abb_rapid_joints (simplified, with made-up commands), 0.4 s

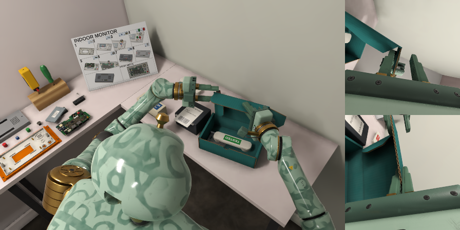R joints 55 28 -43 103 -145 36 -86, 643 -35 221, 70 70 -10, 14 1 99, 2. L joints 59 29 -32 81 -85 58 28, 654 89 228, 37 -92 -7, 21 1 98, 34. Torso joints 253. Base. Camera 2 -180 891, 55 40 -74, 49 -86 -11
T_ROB_R: MoveAbsJ [55.2,28.0,-42.8,103.1,-145.3,35.6,-86.3], v10, fine, tool0;
T_ROB_R: g_MoveTo 2.0;
T_ROB_L: MoveAbsJ [59.2,28.8,-32.5,81.2,-85.1,57.5,28.4], v10, fine, tool0;
T_ROB_L: g_MoveTo 34.4;
Set_torso [253.1];
Set_base [0.0,0.0,0.0];

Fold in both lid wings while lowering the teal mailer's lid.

T_ROB_R: MoveAbsJ [57.3,28.1,-43.6,102.9,-144.0,39.2,-85.5], v30, fine, tool0;
T_ROB_R: g_MoveTo 0.0;
T_ROB_L: MoveAbsJ [60.2,24.0,-36.8,84.0,-90.3,50.6,37.0], v200, fine, tool0;
Set_base [-0.2,-0.1,0.0];
